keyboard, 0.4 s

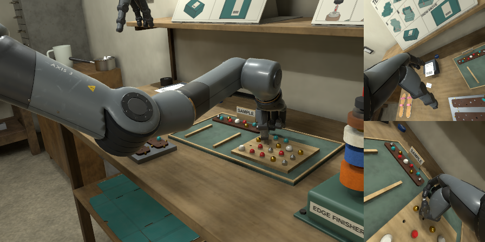R 201 376 834, 1 100 0, 47 0 88, 1, tips 17 33 107, 25 57 109, 6 44 72, -13 41 64. L -140 68 989, 0 100 0, -57 0 -82, 96, tips 17 13 122, 29 -106 123, 6 -107 125, -18 -107 121. Camera 392, -3 35 94, 100 8 0

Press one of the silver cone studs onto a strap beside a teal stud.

R> x1 thumb 0 2 -1 index 0 -2 -1 middle 0 0 -5 ring 0 0 -4
